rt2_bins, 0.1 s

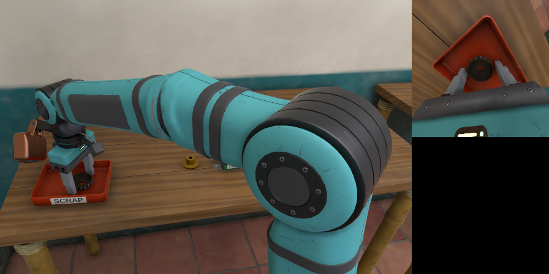R 554 414 860, 0 0 -100, -88 47 0, 65. Camera -75 237 1416, 80 -18 -57, -18 -98 5

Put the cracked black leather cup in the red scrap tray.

0 128 128 128 128 128 128 85
